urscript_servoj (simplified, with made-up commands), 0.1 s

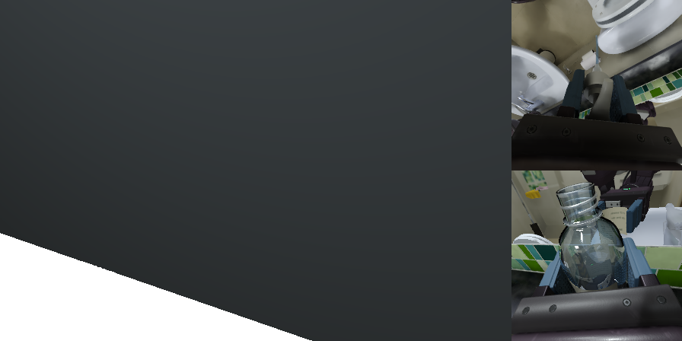R joints 20 118 -59 103 -40 -57 -13, 517 -749 116, 86 -51 1, -51 -86 1, 61. L joints 142 12 -98 44 -46 95 147, 629 -194 332, -1 1 -100, 100 -2 -1, 32. Torso joints 190. Camera 1535 -676 911, -80 24 -55, 32 95 -5
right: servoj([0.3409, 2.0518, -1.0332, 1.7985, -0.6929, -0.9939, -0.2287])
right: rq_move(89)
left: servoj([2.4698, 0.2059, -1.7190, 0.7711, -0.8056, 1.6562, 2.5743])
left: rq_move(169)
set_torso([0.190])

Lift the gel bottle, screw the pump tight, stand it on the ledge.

right: servoj([0.3444, 2.0959, -1.0254, 1.8951, -0.6925, -1.0242, -0.2502])
right: rq_move(111)
left: servoj([2.4680, 0.2034, -1.7194, 0.7666, -0.8059, 1.6567, 2.5723])
left: rq_move(255)
